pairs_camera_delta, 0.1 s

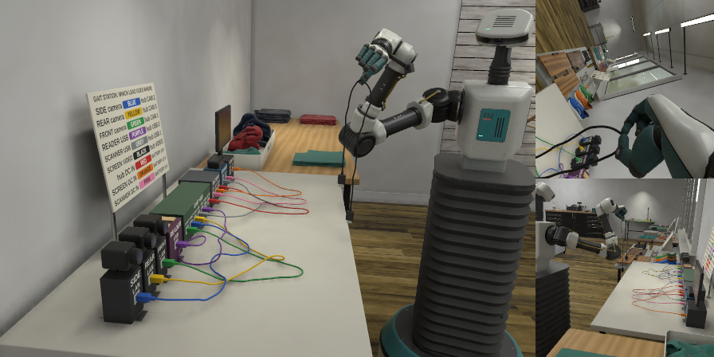R 250 -258 1117, -62 77 -15, 7 -13 -99, 0, tips 18 36 107, 20 49 108, 7 45 62, -10 43 56, -22 42 51. Base. Camera 1325, 2 -96 -28

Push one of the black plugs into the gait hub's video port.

position x=-30 y=-3 z=+7 rotation rx=+3.4 ry=+1.3 rz=+1.3 grip=+1 thumb thumb_x=+0 thumb_y=+7 thumb_z=-4 index index_x=+1 index_y=-6 index_z=-4 middle middle_x=+0 middle_y=+0 middle_z=+1 ring ring_x=+0 ring_y=+0 ring_z=-1 little little_x=+0 little_y=+0 little_z=+0 | base forward=+0 left=+0 turn_left=+0.0
